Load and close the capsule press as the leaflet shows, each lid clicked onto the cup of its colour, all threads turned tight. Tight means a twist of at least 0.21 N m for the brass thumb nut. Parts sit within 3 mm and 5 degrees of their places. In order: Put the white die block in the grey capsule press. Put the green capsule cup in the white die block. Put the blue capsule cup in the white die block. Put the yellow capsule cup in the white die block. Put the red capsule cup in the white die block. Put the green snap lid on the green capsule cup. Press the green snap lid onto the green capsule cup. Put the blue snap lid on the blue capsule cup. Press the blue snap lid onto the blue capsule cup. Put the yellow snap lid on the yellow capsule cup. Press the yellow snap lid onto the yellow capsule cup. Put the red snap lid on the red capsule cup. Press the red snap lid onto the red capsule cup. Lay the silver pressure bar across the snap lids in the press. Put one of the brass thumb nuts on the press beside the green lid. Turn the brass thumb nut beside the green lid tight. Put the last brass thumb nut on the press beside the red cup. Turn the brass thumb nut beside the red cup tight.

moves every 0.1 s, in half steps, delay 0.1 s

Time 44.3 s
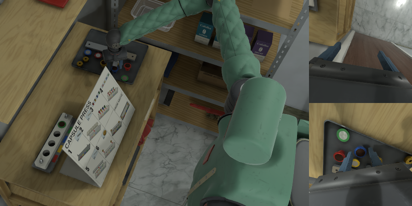C557 R489900552500600500405500470047e597778562 L380859367500600500473500404110e455812264

hold
hold
R501496497500502500497
R501496497500502500496
hold
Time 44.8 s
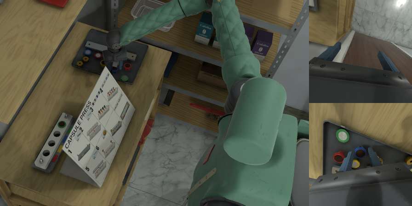C557 R489901552500600500404500471043e597778562 L380859367500600500473500404110e455812264

R504496498500500500497
hold
R501496497500500500497
hold
R501496497501500502497
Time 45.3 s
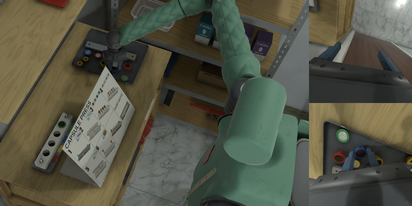C557 R489901552500600500404500471037e597778562 L380859367500600500473500404110e455812264

hold
hold
hold
hold
R502482499
R501468497
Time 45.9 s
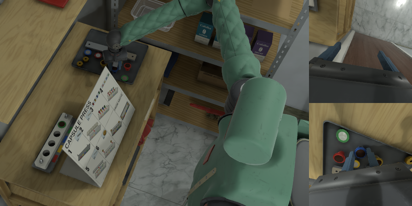C557 R489900552500600500404500471036e598778562 L380859367500600500473500404110e455812264

R498456496
R491448493
R463448478500498500500e454486497
R436456466
R419464455
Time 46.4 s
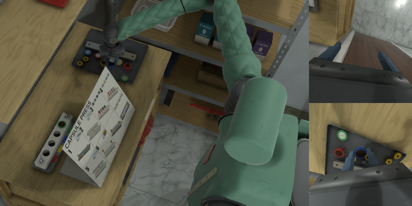C557 R481888548499600500405499470036e594775562 L380858367500600500474500404110e455812264

R416472448
R421478444
R424478440
R425476433500498500500e397496475
R430480429e400496472
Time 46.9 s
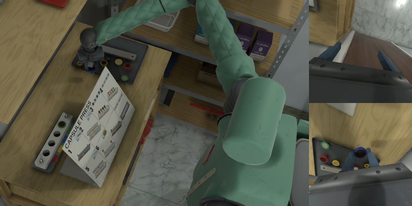C557 R459882533500600500405500470036e572773558 L380859367500600500473500404110e455812264

R431482422e401498469
R437486420
R442486416
R449490413
R454490409501498502500e416506463
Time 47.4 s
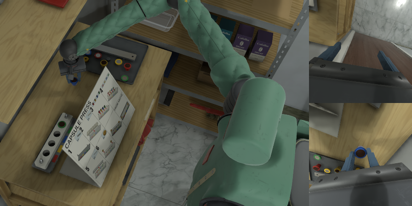C557 R441879510500600500405500469036e552772550 L380859367500600500473500404110e455812264

R461492406e416504459
R466494401e420504457
R472496399
R479498401
R484502398500498500500
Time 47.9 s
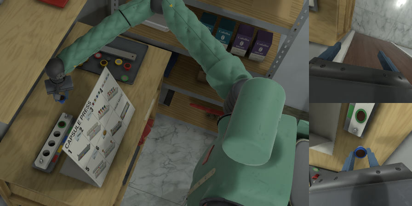C557 R432879484500600500405500469036e535772541 L380859367500600500473500404110e455812264

R491504398e429510453
R496504400
R500504411
R505504427
R505502448
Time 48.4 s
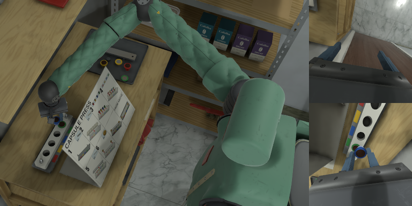C557 R431881459500600500405500468036e522773532 L380859367500600500473500404110e454812264

R505502464
R503500481
hold
hold
hold
hold
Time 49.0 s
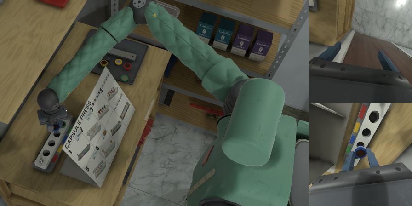C557 R431881454500600500405500468036e520774530 L380859367500600500473500404110e455812264

hold
R503498501
R503498503
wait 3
R502522499500498500500
R500548500
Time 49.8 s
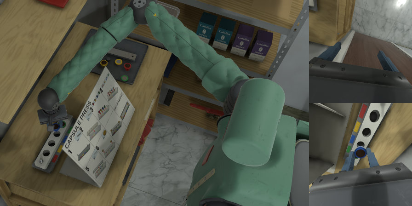C557 R431882454500600500405500468036e520775530 L380859367500600500473500404110e455812264

R500556500e476534478
R501546502e482530482
R503532501e485530485
R504520498
R504514498
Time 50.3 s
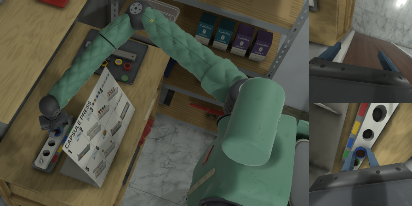C557 R431896454500600500406500467036e517781527 L380859367500600500473500404110e455812264

R502506499500500500508
hold
R502500499
hold
hold
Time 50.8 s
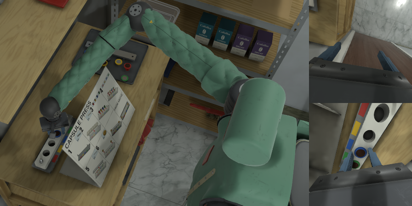C557 R431896454500600500406500467043e517781527 L380859367500600500473500404110e455812264

hold
R504480505500500500504
R509464516
R519458542
R532466567500502500500
R539472585e551488540
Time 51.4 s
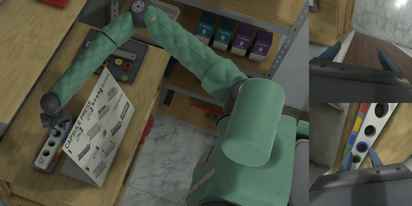C557 R434890461500600500406500467047e525777534 L379859367500600500473500404110e455812264

R542478593e555486540
R544484597
R541486596
R542488597
R541490596502502499500
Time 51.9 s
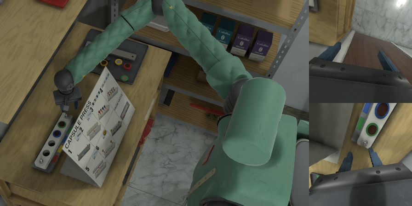C557 R445886487500600500405500468047e545774547 L380859367500600500473500404110e455812264

R542492593e551498525 Le494504517
R542494593e550496523
R543496595e554506521
R542498593e549506519
R540500594500502500500e545508514
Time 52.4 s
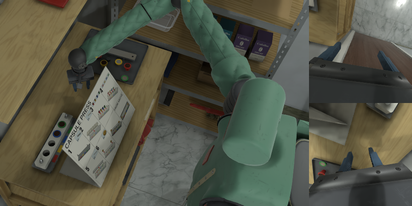C557 R456885513500600500405500469047e564773555 L380858367500600500473500404110e454811264

R541502596e542510513
R542504591e534506510
R542508593e536508509
R540510594e531512507
R542510591e528512506
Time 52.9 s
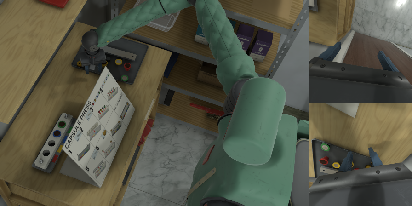C557 R468888543500600500405500469047e580774560 L380859367500600500473500404110e454812264

R536510578500502500500e514508503
R528508564
R522504547
R517504532
R508500514
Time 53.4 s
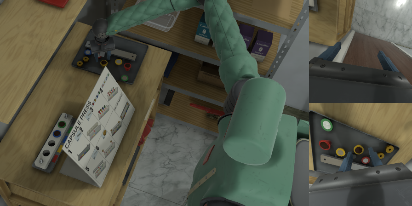C557 R474891559500600499405500470047e588775561 L380859367500600500473500404110e454812264

hold
hold
hold
R502496499
R502500499
R503520497
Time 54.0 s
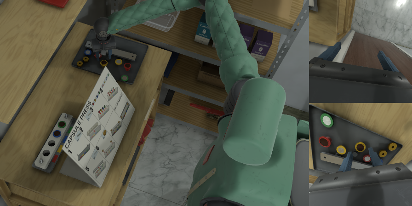C557 R475891560500600500405500470047e588776561 L380859367500600500473500404110e454812264

R503538497
R503536497
R501524497
R503514497
R503506497
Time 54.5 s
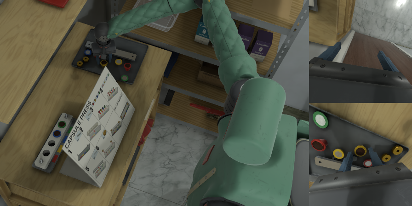C557 R475900560500600500405500470047e585779560 L380859367500600500473500404110e454812264

R501500497
hold
hold
R501496497500502500497
R501496497500502500496
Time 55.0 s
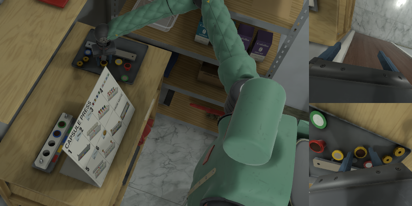C557 R475901560500600500404500471047e584779560 L380859367500600500473500404110e454812264

hold
hold
R502496499502500499497
hold
R501496497500500500497
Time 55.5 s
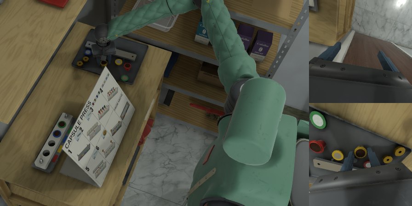C557 R475901560500600500404500471040e584779560 L380859367500600500473500404110e454812264

hold
R503494497500500500497
hold
hold
R502496499
hold
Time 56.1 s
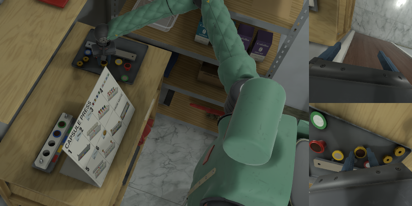C557 R475901560500600500404500471036e584779560 L380859367500600500473500404110e454812264

hold
R501496497
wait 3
R502494495
hold
hold
